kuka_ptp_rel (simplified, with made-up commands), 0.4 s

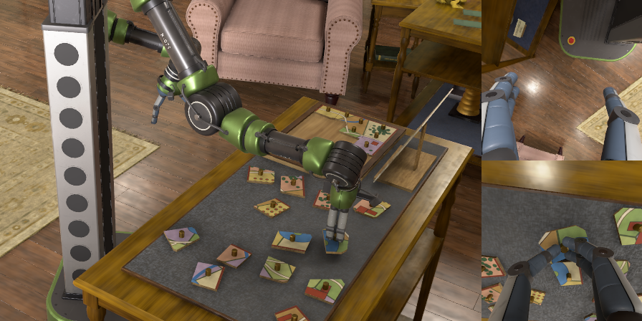R joints 35 33 63 39 -107 80, 575 -489 856, 0 0 -100, -29 -96 0, 3, tips 0 -10 145, 12 9 147, -12 11 146. L joints 0 -46 122 0 -107 0, 128 220 739, 16 0 -99, -99 0 -16, 126, tips 0 75 145, 12 -74 147, -12 -74 147. Torso joints 634. Base. Camera 345 -1796 1826, 0 85 -52, 100 4 6

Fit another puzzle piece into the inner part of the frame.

R: PTP_REL {A1 -9.38, A2 -8.17, A3 14.56, A4 1.16, A5 4.06, A6 14.89}
R: GRIP(0.0)
L: PTP_REL {A1 -0.06, A2 0.03, A3 -0.01, A4 0.03, A5 -0.03, A6 0.06}
